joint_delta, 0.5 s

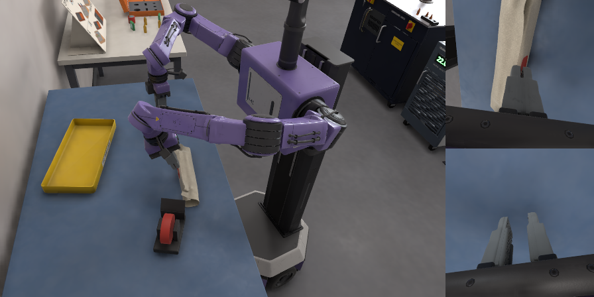R joints 122 62 68 122 -40 -107 90, 421 -227 92, 0 0 -100, 0 100 0, 24. L joints 113 14 64 78 -13 -113 -13, 478 50 73, -33 9 -94, 91 -24 -35, 2. Torso joints 694. Base. Camera 727 767 844, -37 -63 -68, -88 47 5

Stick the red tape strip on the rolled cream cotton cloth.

R499500500500499500500500 L549634521772238726545498 B500500500
